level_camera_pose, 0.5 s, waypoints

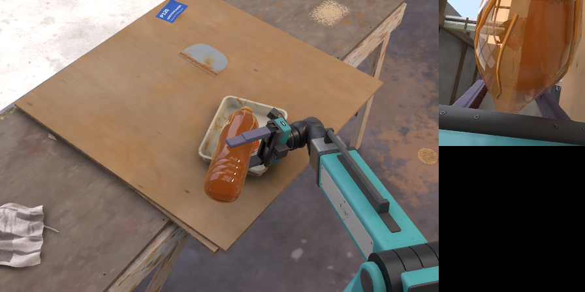R 42 1164 915, -85 -19 -49, -17 98 -10, 88. Camera 1343, 1 77 63, 100 -2 0
R511791479415481451483598490088

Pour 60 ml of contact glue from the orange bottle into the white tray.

R510789479415481450483598491085
